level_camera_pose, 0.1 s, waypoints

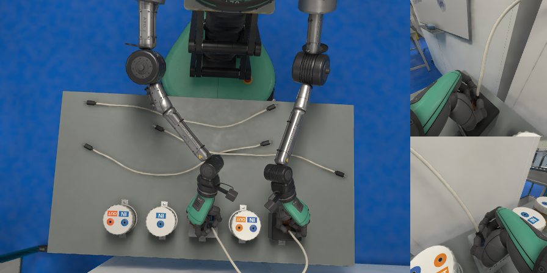R 43 1361 -73, 37 77 -52, -74 -9 -66, 2, tips 19 34 106, 19 56 108, 6 45 62, -11 43 56, -22 42 51. L 275 1375 -85, -20 78 -60, -89 12 45, 2, tips 20 -35 106, 18 -58 107, 6 -45 63, -10 -43 56, -22 -42 51. Base. Camera 1474, 2 99 15, 100 -2 0
R511840232537577448426491434002t500500500i500500500m500500500r500500500l500500500 L569844229480578440411512545002t500500500i500500500m500500500r500500500l500500500 B500500500

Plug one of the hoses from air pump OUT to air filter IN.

R510843232537577449425492434000t503524485i505478483r500501499 L569846229480578441411511545000t500481490i506521483r499500500
